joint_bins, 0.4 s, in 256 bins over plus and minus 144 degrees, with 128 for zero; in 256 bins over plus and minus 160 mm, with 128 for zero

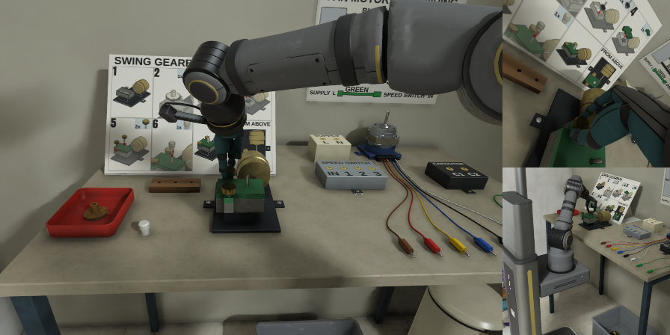R joints -28 29 29 77 -51 71 87, 467 320 938, -1 1 -100, 94 -34 -2, 10, tips 14 23 104, 14 54 105, 6 37 53. Torso joints 428. Base. Camera -33 319 1179, 90 -8 -42, -7 -100 4

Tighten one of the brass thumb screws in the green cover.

121 141 123 106 130 148 141 0 128 128 128 128 128 128 128 128 128 128 128 128 128
